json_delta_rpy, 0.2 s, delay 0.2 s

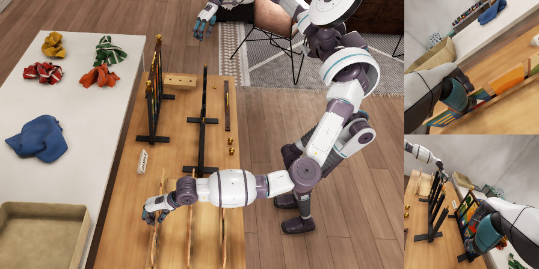R 619 -381 436, 12 11 -99, 73 67 17, 41, tips 21 27 153, 30 88 155, 6 88 154. L 907 524 93, 3 0 -100, -99 15 -3, 3, tips 21 -47 153, 30 -70 154, 6 -70 154. Base. Camera 884 1495 1453, -11 -73 -67, -99 11 4

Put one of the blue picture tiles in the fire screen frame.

{"left": {"position": {"x": -0.4, "y": 0.0, "z": 16.5}, "grip": 0.00}}
